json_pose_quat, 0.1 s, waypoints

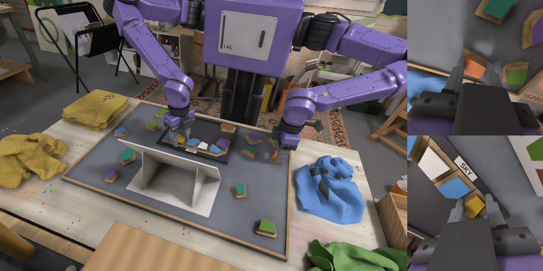R 456 -111 44, 1 0 -100, 89 -45 1, 39. L 377 231 36, 0 0 -100, -97 -23 0, 40. Base. Camera 930 149 552, -70 -25 -67, -37 93 4
{"right": {"position": [0.456, -0.111, 0.044], "rotation": [0.004, 0.852, 0.523, 0.003], "gripper": 0.039}, "left": {"position": [0.377, 0.231, 0.036], "rotation": [0.002, -0.785, 0.620, 0.000], "gripper": 0.040}, "base": [0.000, 0.000, 0.000]}

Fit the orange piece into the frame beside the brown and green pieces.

{"right": {"position": [0.455, -0.112, 0.065], "rotation": [0.002, 0.853, 0.523, 0.001]}, "left": {"position": [0.376, 0.230, 0.057], "gripper": 0.037}}
